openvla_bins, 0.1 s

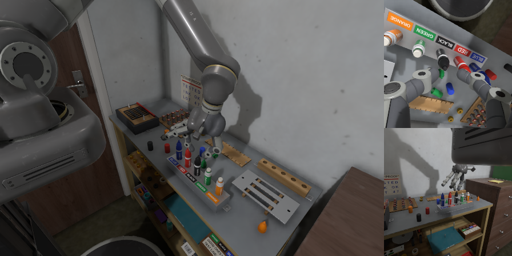R 24 77 654, -18 76 63, -88 -41 24, 29, tips 0 -27 175, 30 124 157, 0 25 178, -30 125 156. Base. Camera 584, 2 -83 -55

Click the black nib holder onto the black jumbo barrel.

127 128 127 129 137 138 48 128 128 128 128 128 128 128 128 128 128 128 128 128 128 128
